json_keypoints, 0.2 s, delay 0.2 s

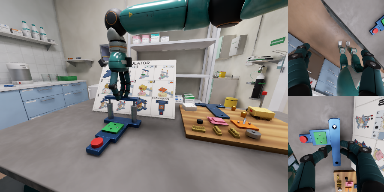R 551 -102 120, 1 0 -100, 77 -64 1, 20, tips 0 -19 145, 12 18 147, -12 18 146. L 398 228 232, 0 0 -100, 0 -100 0, 126, tips 0 75 145, 12 -74 147, -12 -74 147. Base. Head -24 14. Camera 193 -38 207, 88 -39 -25, -41 -91 0
{"right": {"points": [549.9, -102.3, 239.7, 535.7, -89.4, 119.6, 566.6, -115.0, 119.9], "thumb": [0.0, -19.4, 145.3], "index": [11.5, 17.8, 146.5], "middle": [-11.5, 17.9, 146.4]}, "left": {"points": [398.2, 227.7, 351.8, 398.2, 154.5, 231.9, 397.8, 300.6, 231.7], "thumb": [0.0, 75.1, 145.4], "index": [11.5, -74.1, 146.5], "middle": [-11.5, -74.1, 146.5]}, "base": [0.0, 0.0, 0.000], "head": [-0.419, 0.250]}

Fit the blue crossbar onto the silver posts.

{"right": {"points": [549.8, -101.9, 231.2, 541.3, -93.9, 111.1, 560.8, -109.9, 111.3], "thumb": [0.0, -13.2, 143.4], "index": [11.5, 13.4, 145.0], "middle": [-11.5, 13.1, 145.0]}, "left": {"points": [398.1, 227.7, 351.9, 398.1, 154.4, 232.0, 397.7, 300.5, 231.8]}, "base": [-0.1, 0.2, 0.000]}
